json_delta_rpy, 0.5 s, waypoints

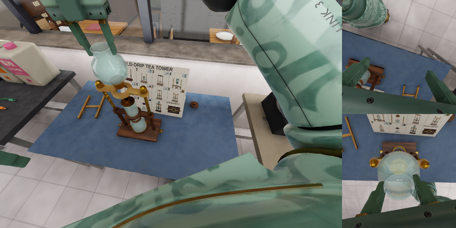R 506 53 476, 2 -1 -100, -24 -97 1, 53. L 318 324 373, 1 1 -100, 39 92 1, 110. Base. Camera 137 -23 635, 53 -18 -83, -33 -95 0

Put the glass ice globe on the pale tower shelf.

{"right": {"position": {"x": 1.8, "y": -3.2, "z": -13.5}, "rotation": {"roll": 0.1, "pitch": 0.4, "yaw": -0.1}, "grip": 0.39}, "left": {"position": {"x": -0.3, "y": 0.0, "z": 0.1}, "rotation": {"roll": -0.1, "pitch": 0.0, "yaw": 0.0}}, "base": {"forward": 0.1, "left": 0.0, "turn_left": 0.0}}
